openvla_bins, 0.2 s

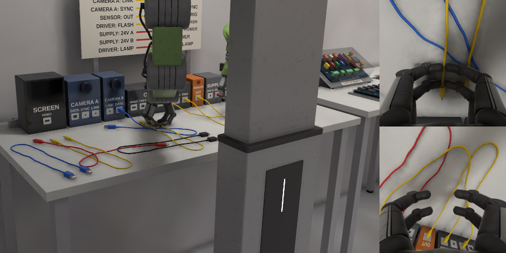R 161 -110 1931, -3 95 30, -48 25 -84, 40, tips 18 -28 131, 18 28 130, -18 28 131, -18 -28 131. L -112 -2 1818, -2 95 30, -82 15 -55, 1, tips 19 10 131, 18 -7 132, -18 -10 131, -18 10 131. Base. Camera 551, 2 -95 -30

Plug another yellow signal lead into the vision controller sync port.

128 128 128 128 128 128 83 128 128 128 128 128 128 128 128 128 128 128 128 128 128 128 128 128 128 0 128 126 128 128 130 128 128 128 128 128 128 128 128 128 128
